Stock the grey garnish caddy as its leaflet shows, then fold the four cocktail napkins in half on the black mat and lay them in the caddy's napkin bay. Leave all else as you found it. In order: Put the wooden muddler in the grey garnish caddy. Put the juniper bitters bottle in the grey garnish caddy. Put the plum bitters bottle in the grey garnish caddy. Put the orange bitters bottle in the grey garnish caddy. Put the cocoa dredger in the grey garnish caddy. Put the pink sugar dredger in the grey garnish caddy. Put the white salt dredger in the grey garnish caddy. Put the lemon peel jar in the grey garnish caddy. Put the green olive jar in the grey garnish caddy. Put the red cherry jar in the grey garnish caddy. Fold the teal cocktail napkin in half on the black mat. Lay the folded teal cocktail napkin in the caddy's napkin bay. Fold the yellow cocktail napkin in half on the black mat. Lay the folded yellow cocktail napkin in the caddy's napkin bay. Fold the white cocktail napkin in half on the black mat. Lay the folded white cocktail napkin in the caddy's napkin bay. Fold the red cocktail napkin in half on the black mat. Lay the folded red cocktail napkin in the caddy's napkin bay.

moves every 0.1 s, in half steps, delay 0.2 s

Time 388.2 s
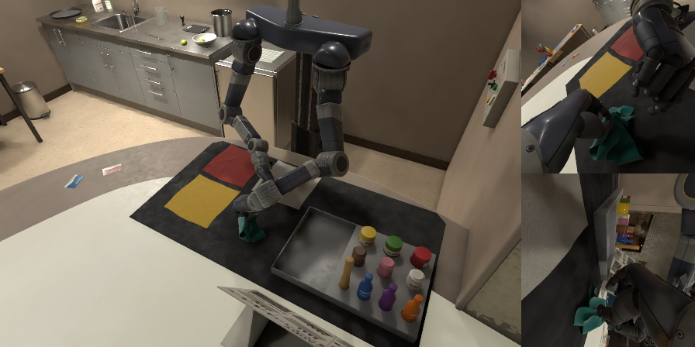C543 R495734457460557429584491446020t515522625i516572626m507543574r490540566l478539560e457706574 L483732441500600500577500436000t514456624i516440626m507455563r490457556l478458551e559693469

R493512484
R494510489
R495506493
R496502497
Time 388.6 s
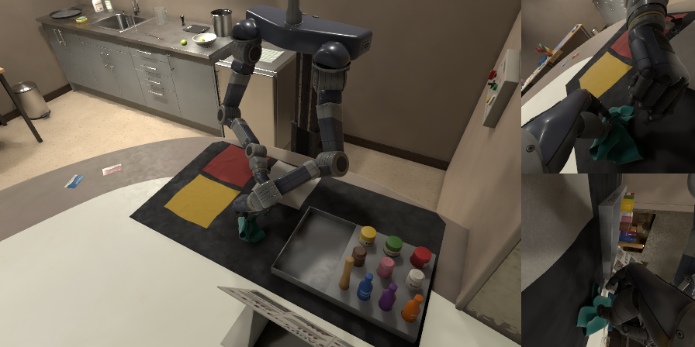C543 R494737453460557428584492447020t515522625i516572626m507543574r490540566l478539560e455705571 L483732441500600500577500436000t514456624i516440626m507455563r490457556l478458551e559693469

hold
hold
Rt500504500i500494500
Rt500505500i500493500
Rt500505500i500493499
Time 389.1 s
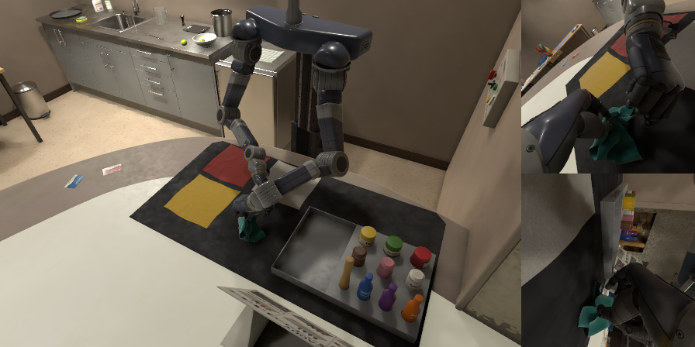C543 R493738451460557428584492447020t515522625i516571626m507543574r490540566l478539560e455704570 L483732441500600500577500436000t514456624i516440626m507455563r490457556l478458551e559693469

Rt500505500i500493499
Rt499505500i500494500
Rt499504500
Rt500505500i501495500
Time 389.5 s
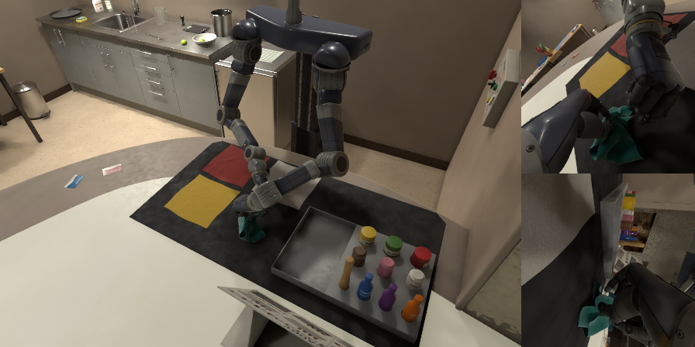C543 R493738451460557428584492447009t516529625i516562625m507543574r490540566l478539560e455704570 L483732441500600500577500436000t514456624i516440626m507455563r490457556l478458551e559693469

Rt500505500i501494500
Rt500505500i500494500
Rt500505500i500494500
Rt500505500
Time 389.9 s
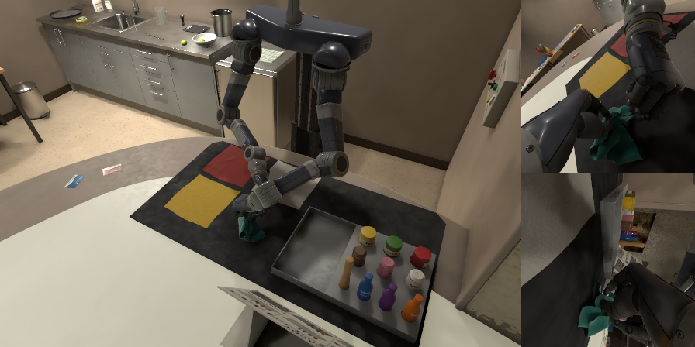C543 R493738451460557428584492447001t515534625i516557626m507543574r490540566l478539560e455704570 L483732441500600500577500436000t514456624i516440626m507455563r490457556l478458551e559693469

Rt500505500
Rt500506500i501495499
Rt500508499
Ri500499500
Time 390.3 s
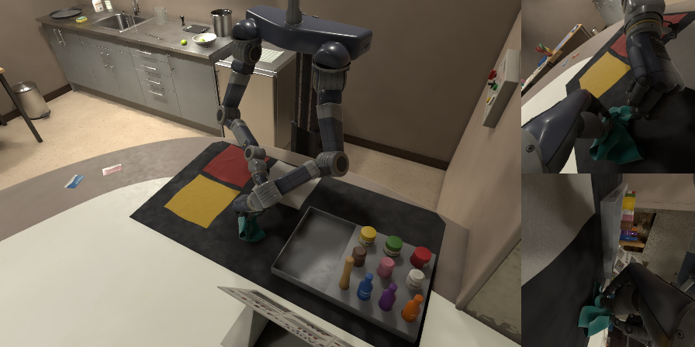C543 R493738451460557428584492447000t515538625i517552626m507543574r490540566l478539560e455704570 L483732441500600500577500436000t514456624i516440626m507455563r490457556l478458551e559693469

Rt501511496i501490497m500500499r500500499l501500499
Rt502518493i503482493m500500497r500500497l501500497
Rt503524489i505475489
Rm500500497r500500497l501500497
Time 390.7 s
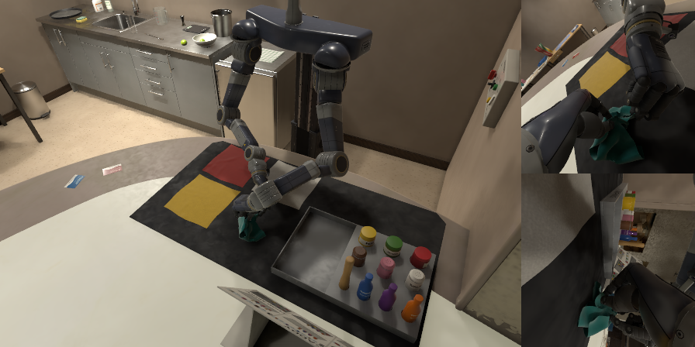C543 R493738451460557428584492447000t515540625i516552626m507543573r490540565l479539558e455704570 L483732441500600500577500436000t514456624i516440626m507455563r490457556l478458551e559693469

Rm500500497r500500497
Rm500500497r500500497l501501498
Rm500500497r500500497l500500498
Rm500500497r500500497l500500498
